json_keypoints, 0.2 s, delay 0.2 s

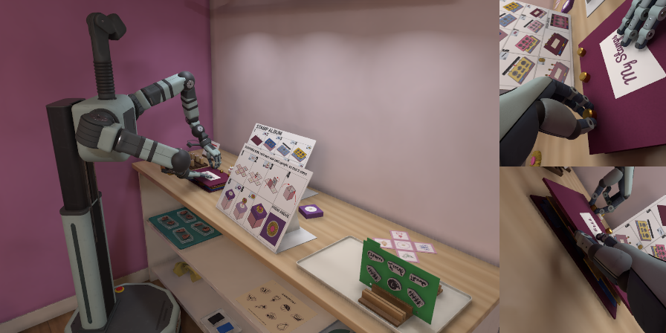R 344 201 3, 14 14 -98, 66 72 20, 41, tips 58 74 73, 28 122 78, 4 132 82, -20 125 78. L 423 377 48, 0 0 -100, -86 51 0, 9, tips 9 -31 104, 19 -52 106, 3 -53 107, -8 -34 56. Base. Camera 556 -1409 690, 3 94 -34, 100 -3 0
{"right": {"points": [327.6, 184.6, 120.2, 324.3, 179.4, -3.5, 364.5, 223.5, 8.6], "thumb": [57.5, 73.6, 72.7], "index": [28.4, 122.3, 78.2], "middle": [4.3, 131.9, 82.0], "ring": [-19.8, 124.6, 78.1]}, "left": {"points": [422.8, 376.3, 168.0, 410.7, 384.0, 48.0, 435.8, 369.3, 48.0], "thumb": [9.5, -30.6, 104.0], "index": [18.5, -51.8, 106.0], "middle": [3.3, -52.7, 106.5], "ring": [-8.5, -34.1, 55.7]}, "base": [0.0, 0.0, 0.000]}

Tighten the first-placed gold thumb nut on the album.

{"right": {"points": [329.8, 184.8, 115.5, 329.2, 182.8, -6.6, 359.7, 216.2, 1.3], "thumb": [57.4, 73.4, 72.5], "index": [28.4, 120.5, 81.2], "middle": [3.9, 122.0, 92.8], "ring": [-19.8, 124.4, 78.2]}, "left": {"points": [423.4, 379.2, 167.9, 421.7, 389.1, 47.9, 425.8, 369.6, 47.9], "thumb": [10.2, -46.0, 98.3], "index": [17.6, -45.5, 104.6], "middle": [3.5, -45.8, 104.7], "ring": [-8.5, -34.2, 55.7]}, "base": [0.0, -0.1, 0.000]}
